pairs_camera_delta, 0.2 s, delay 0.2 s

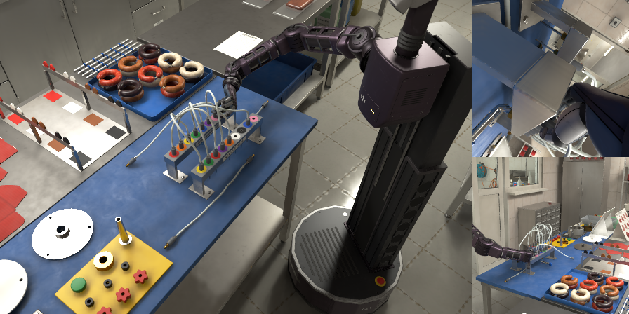R -69 -155 1461, -75 61 -27, 64 57 -52, 15, tips 9 25 104, 17 52 105, 5 53 105, -8 36 47, -18 35 43. Base. Camera 1077, 0 -68 -73

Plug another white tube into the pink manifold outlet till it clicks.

position x=+0 y=+0 z=-2 grip=+4 thumb thumb_x=+2 thumb_y=-2 thumb_z=+0 index index_x=+2 index_y=+3 index_z=+0 middle middle_x=+0 middle_y=+2 middle_z=+0 ring ring_x=+0 ring_y=-2 ring_z=+5 little little_x=+0 little_y=-2 little_z=+4 | base forward=+0 left=+0 turn_left=+0.0
